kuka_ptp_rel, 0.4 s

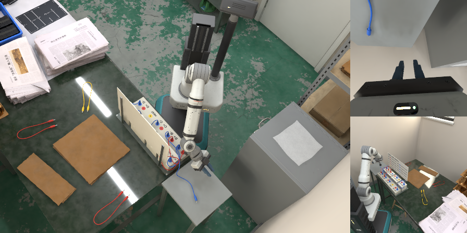R joints 2 30 106 74 46 60, 659 136 134, 37 68 -64, -88 48 0, 25. Torso joints 369. Base. Camera 1343 -179 1888, -50 4 -87, -9 99 10

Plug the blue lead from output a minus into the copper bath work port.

PTP_REL {A1 -1.67, A2 5.10, A3 -2.41, A4 22.68, A5 -17.38, A6 -3.46}
GRIP(28.0)
